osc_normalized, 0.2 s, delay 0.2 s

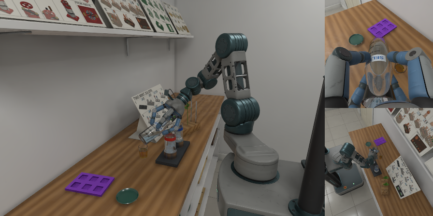R 464 -128 189, 47 61 -64, 29 -79 -54, 52, tips 0 -36 157, 36 0 157, 0 35 157, -34 0 157. Base. Camera 148 696 564, 32 -90 -31, -94 -33 -2

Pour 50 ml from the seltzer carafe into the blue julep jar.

[-0.002, 0.001, -0.045, 0.000, 0.000, 0.000, 0.53, 0.000, 0.000, 0.000, 0.000, 0.000, 0.006, 0.000, 0.000, 0.006, 0.000, 0.000, 0.006, 0.000, 0.000, 0.000]
